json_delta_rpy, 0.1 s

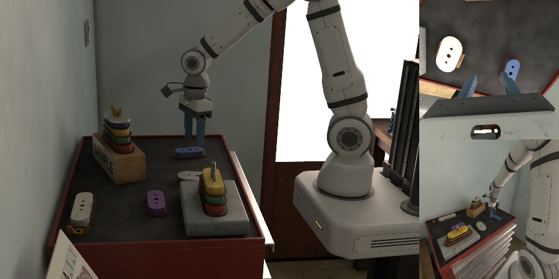R 444 -188 1042, 1 0 -100, 33 -94 0, 57. Base. Camera 691 1250 1568, -19 -92 -34, -98 19 3

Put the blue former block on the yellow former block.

{"arm": {"position": {"x": -0.5, "y": -16.2, "z": -5.2}, "rotation": {"roll": 0.1, "pitch": 0.3, "yaw": -3.3}}}
